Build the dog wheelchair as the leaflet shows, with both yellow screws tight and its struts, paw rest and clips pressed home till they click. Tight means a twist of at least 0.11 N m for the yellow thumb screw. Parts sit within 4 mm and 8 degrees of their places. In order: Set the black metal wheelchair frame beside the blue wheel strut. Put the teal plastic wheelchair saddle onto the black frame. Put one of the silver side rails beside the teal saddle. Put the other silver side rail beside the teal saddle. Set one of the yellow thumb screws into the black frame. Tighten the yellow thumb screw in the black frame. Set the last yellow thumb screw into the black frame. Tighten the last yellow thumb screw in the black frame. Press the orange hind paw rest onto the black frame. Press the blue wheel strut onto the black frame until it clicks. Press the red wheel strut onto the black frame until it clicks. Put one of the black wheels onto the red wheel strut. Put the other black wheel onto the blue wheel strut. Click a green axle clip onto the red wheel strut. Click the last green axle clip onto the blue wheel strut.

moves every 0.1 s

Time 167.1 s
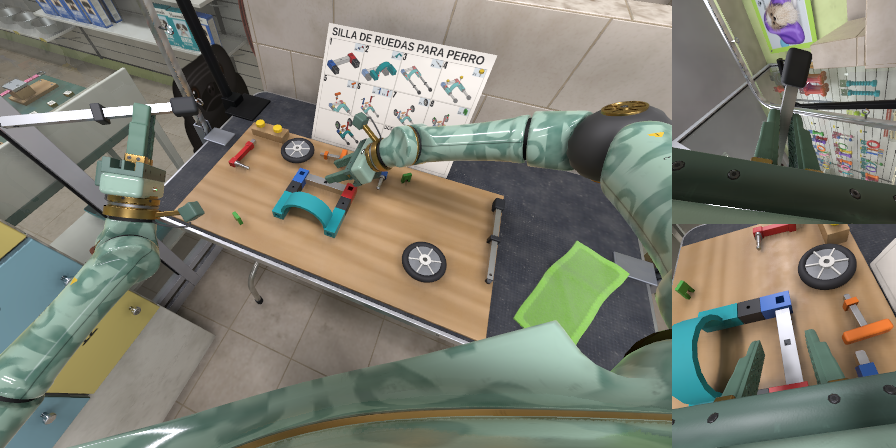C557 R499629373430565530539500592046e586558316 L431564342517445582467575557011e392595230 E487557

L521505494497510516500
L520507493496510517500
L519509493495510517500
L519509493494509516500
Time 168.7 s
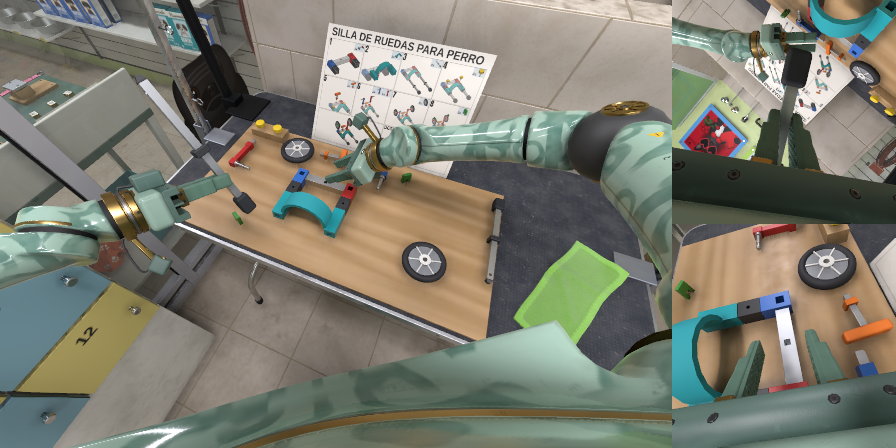C557 R499629373430565530539500592046e586558316 L454589328570528566430549553011e369554240 E487557

L503519489490503517500
L500519489490502517500
L498520489491501517500
L498520489491501517500
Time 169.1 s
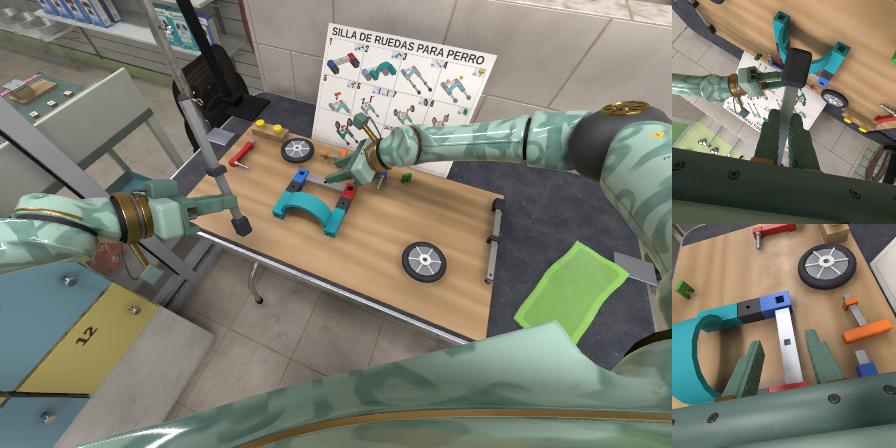C557 R499629373430565530539500592046e586558316 L454598324561553558421537549011e369545246 E487557

L497519489491501517500
L496520489491500517500
L495520489492499517500
L494521489492498518500
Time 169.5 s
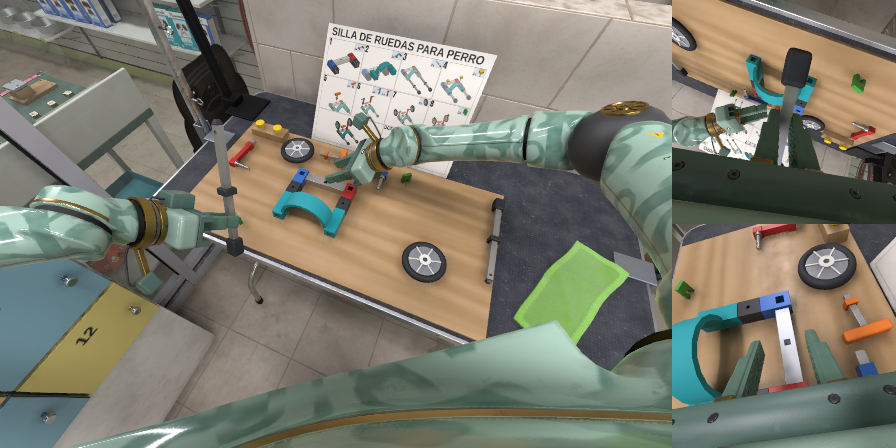C557 R499629373430565530539500592046e586558316 L452605320547572551414525545011e372541253 E487557

L493521489492498518500
L492521489493498517500
L493519490493498515500
L494514492495498511500
